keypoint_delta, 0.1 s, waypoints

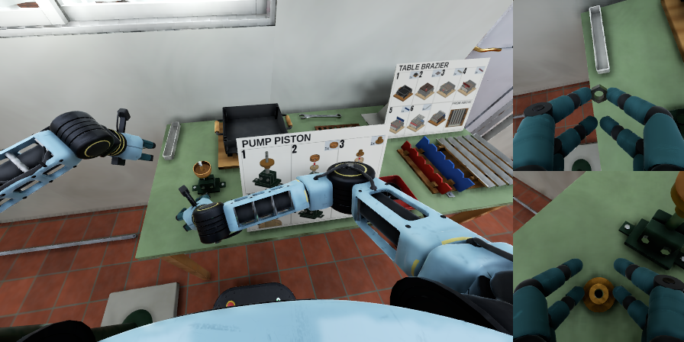R -194 532 244, -46 75 47, 71 0 71, 33, tips 19 -25 131, 19 25 131, -19 25 131, -19 -25 131. L -354 409 383, -14 81 57, 98 18 -1, 13, tips 19 15 130, 19 -14 131, -19 -9 129, -19 9 129. Base. Camera 1378, 0 80 60, 100 0 0

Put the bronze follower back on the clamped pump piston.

R500507500504499504497499498i500500500m500500500r500500500 L500499500488499499514504499t500497499i498506498m500499500r500500500 B500501499
